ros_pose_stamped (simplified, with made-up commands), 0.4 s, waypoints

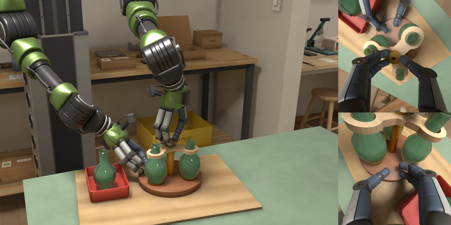R 570 29 45, 68 42 -61, 66 -71 25, 20, tips 0 -19 145, 12 18 147, -12 18 147. L 623 82 134, 3 -11 -99, -34 93 -12, 19, tips 0 19 144, 12 -18 146, -12 -17 146. Base. Camera 1417 -418 561, -79 49 -35, 53 85 1
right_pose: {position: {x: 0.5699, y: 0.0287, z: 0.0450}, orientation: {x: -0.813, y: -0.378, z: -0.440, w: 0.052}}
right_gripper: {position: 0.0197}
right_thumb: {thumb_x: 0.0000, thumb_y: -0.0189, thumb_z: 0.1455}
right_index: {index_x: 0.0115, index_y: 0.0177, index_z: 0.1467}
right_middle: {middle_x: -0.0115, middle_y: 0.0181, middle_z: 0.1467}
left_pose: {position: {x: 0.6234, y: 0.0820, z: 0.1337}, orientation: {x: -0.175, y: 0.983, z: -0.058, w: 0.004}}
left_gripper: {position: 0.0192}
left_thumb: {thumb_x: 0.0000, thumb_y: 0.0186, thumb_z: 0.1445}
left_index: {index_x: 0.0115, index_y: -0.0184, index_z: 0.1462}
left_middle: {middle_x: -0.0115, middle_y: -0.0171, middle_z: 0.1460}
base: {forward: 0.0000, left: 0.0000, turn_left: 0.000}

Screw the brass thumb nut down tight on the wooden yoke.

right_pose: {position: {x: 0.5686, y: 0.0282, z: 0.0387}, orientation: {x: -0.814, y: -0.380, z: -0.436, w: 0.048}}
right_gripper: {position: 0.0269}
right_thumb: {thumb_x: 0.0000, thumb_y: -0.0253, thumb_z: 0.1470}
right_index: {index_x: 0.0115, index_y: 0.0180, index_z: 0.1468}
right_middle: {middle_x: -0.0115, middle_y: 0.0183, middle_z: 0.1468}
left_pose: {position: {x: 0.6250, y: 0.0814, z: 0.1337}, orientation: {x: 0.333, y: 0.941, z: -0.052, w: -0.020}}
left_gripper: {position: 0.0047}
left_thumb: {thumb_x: 0.0000, thumb_y: 0.0069, thumb_z: 0.1405}
left_index: {index_x: 0.0115, index_y: -0.0092, index_z: 0.1432}
left_middle: {middle_x: -0.0115, middle_y: -0.0077, middle_z: 0.1429}
base: {forward: -0.0001, left: -0.0001, turn_left: 0.000}
